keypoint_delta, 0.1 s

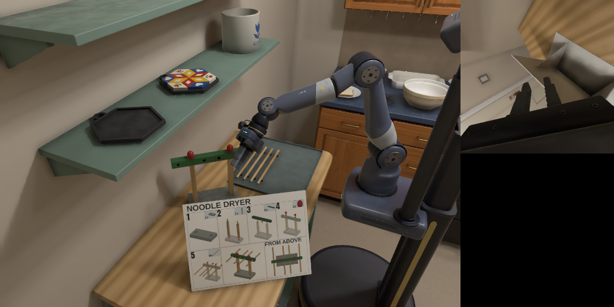R 8 680 891, -52 66 -54, 45 75 49, 26. Base. Camera 1865, -1 58 82, 100 2 0

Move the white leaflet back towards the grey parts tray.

R501504483507504497497502508 B500500500
